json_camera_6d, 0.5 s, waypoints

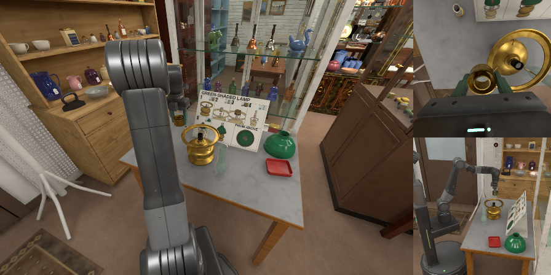R -136 -85 788, 1 78 62, 95 20 -26, 56. Camera 643, 0 -78 -62
{"arm": {"position": [-0.136, -0.085, 0.788], "rotation": [0.325, -0.590, 0.739, 0.946, 0.196, -0.259], "gripper": 0.056}}

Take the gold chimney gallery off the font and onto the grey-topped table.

{"arm": {"position": [-0.206, -0.047, 0.869], "rotation": [0.357, -0.583, 0.730, 0.934, 0.220, -0.281], "gripper": 0.046}}
